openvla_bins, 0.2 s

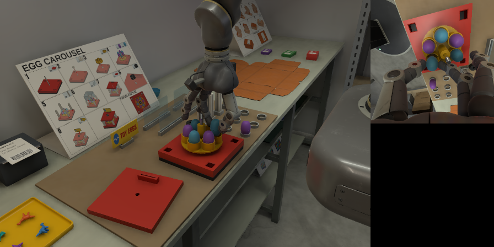R 83 -4 833, 4 87 50, -64 -36 67, 25, tips 0 -26 176, 30 94 176, 0 23 178, -30 98 176. Base. Camera 1314, -4 -88 -48

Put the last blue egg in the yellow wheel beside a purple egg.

128 135 132 128 128 128 17 128 128 128 128 128 128 128 128 128 128 128 128 128 128 128
